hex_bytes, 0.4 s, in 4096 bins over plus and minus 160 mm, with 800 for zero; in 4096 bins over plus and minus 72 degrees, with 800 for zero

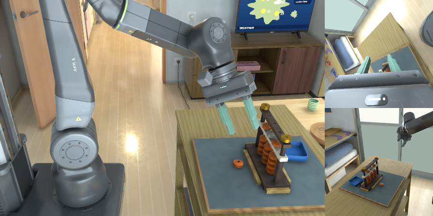R 190 422 634, 37 85 -36, -79 50 36, 50. Base. Camera 1534, 0 51 86, 100 0 0

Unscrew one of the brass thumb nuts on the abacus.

64976485774181BCE08B1800800800
